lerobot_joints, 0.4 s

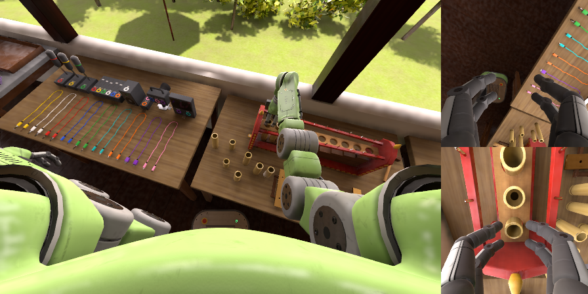R joints 8 26 38 27 144 111 -26, 625 -272 211, 0 0 -100, -95 31 0, 38, tips 18 -27 146, 18 27 146, -18 27 147, -18 -27 146. L joints 66 -7 90 34 109 161 -129, 259 600 387, 0 0 -100, 99 15 0, 64, tips 18 40 147, 18 -39 146, -18 -39 146, -18 40 146. Torso joints 816. Base. Head 0 63. Camera 97 1 922, 45 0 -89, 0 -100 0
{"right_j1.pos": 7.9, "right_j2.pos": 26.4, "right_j3.pos": 38.4, "right_j4.pos": 26.6, "right_j5.pos": 143.7, "right_j6.pos": 111.2, "right_j7.pos": -25.9, "right_grip.pos": 30, "right_thumb_x.pos": 18.2, "right_thumb_y.pos": -27.0, "right_thumb_z.pos": 146.5, "right_index_x.pos": 18.4, "right_index_y.pos": 26.9, "right_index_z.pos": 146.3, "right_middle_x.pos": -18.4, "right_middle_y.pos": 26.8, "right_middle_z.pos": 146.6, "right_ring_x.pos": -18.4, "right_ring_y.pos": -27.2, "right_ring_z.pos": 146.4, "left_j1.pos": 66.2, "left_j2.pos": -7.1, "left_j3.pos": 90.2, "left_j4.pos": 34.3, "left_j5.pos": 108.9, "left_j6.pos": 160.6, "left_j7.pos": -128.9, "left_grip.pos": 51, "left_thumb_x.pos": 18.4, "left_thumb_y.pos": 40.5, "left_thumb_z.pos": 146.6, "left_index_x.pos": 18.4, "left_index_y.pos": -39.5, "left_index_z.pos": 146.5, "left_middle_x.pos": -18.4, "left_middle_y.pos": -39.5, "left_middle_z.pos": 146.5, "left_ring_x.pos": -18.4, "left_ring_y.pos": 39.6, "left_ring_z.pos": 146.5, "t1.pos": 815.6, "forward.pos": 0.0, "left.pos": 0.0, "turn_left.pos": 0.0, "pan.pos": 0.0, "tilt.pos": 63.0}

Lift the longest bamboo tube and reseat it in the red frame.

{"right_j1.pos": 7.9, "right_j2.pos": 27.0, "right_j3.pos": 36.9, "right_j4.pos": 26.6, "right_j5.pos": 144.4, "right_j6.pos": 109.9, "right_j7.pos": -25.2, "right_grip.pos": 25, "right_thumb_x.pos": 18.2, "right_thumb_y.pos": -22.0, "right_thumb_z.pos": 146.5, "right_index_x.pos": 18.4, "right_index_y.pos": 22.9, "right_index_z.pos": 146.3, "right_middle_x.pos": -18.4, "right_middle_y.pos": 21.8, "right_middle_z.pos": 146.6, "right_ring_x.pos": -18.4, "right_ring_y.pos": -22.2, "right_ring_z.pos": 146.4, "left_j1.pos": 66.2, "left_j2.pos": -7.1, "left_j3.pos": 90.2, "left_j4.pos": 34.3, "left_j5.pos": 108.9, "left_j6.pos": 160.6, "left_j7.pos": -128.9, "left_grip.pos": 51, "left_thumb_x.pos": 18.4, "left_thumb_y.pos": 40.9, "left_thumb_z.pos": 146.8, "left_index_x.pos": 18.4, "left_index_y.pos": -39.5, "left_index_z.pos": 146.9, "left_middle_x.pos": -18.4, "left_middle_y.pos": -39.5, "left_middle_z.pos": 146.9, "left_ring_x.pos": -18.4, "left_ring_y.pos": 39.6, "left_ring_z.pos": 146.9, "t1.pos": 815.5, "forward.pos": 0.2, "left.pos": 0.2, "turn_left.pos": 0.0, "pan.pos": 0.0, "tilt.pos": 62.9}
